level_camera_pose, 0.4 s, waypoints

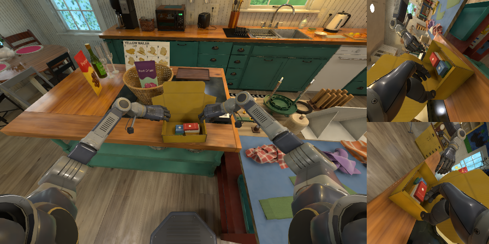R 133 562 493, -14 94 31, -99 -13 -5, 32, tips 15 23 124, 24 70 126, 6 70 125, -10 40 66, -21 40 59. L -119 557 495, 20 87 46, -98 18 9, 37, tips 16 -21 125, 21 -72 125, 4 -73 126, -13 -73 121, -27 -75 109. Base. Head 0 49. Camera 677, 0 76 65, 100 0 0
R533641373486594531401487495032t500500500i500500500m500500500r500500500l500500500 L470639374520587546402518509037t500500500i500500500m500500500r500500500l500500500 B500500500 E500500

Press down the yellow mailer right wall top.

R537643375494599510400494498032 L470640374520587546402518509037t500501500r500500501l500499500
